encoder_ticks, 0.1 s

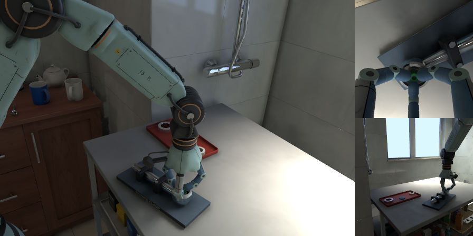R joints 30 18 106 7 47 -71, 388 -232 916, 0 0 -100, 81 59 0, 13, tips 0 -14 133, 13 7 133, -13 7 133. Torso joints 217. Base. Camera -33 -633 1462, 61 62 -49, 73 -68 4
2391,2257,3255,2126,2579,1244,13,0,-14,133,13,7,133,-13,7,133,217,0,0,2048

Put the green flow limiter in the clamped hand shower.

2391,2257,3256,2126,2578,1245,0,0,-12,132,9,5,130,-9,5,130,217,0,0,2048
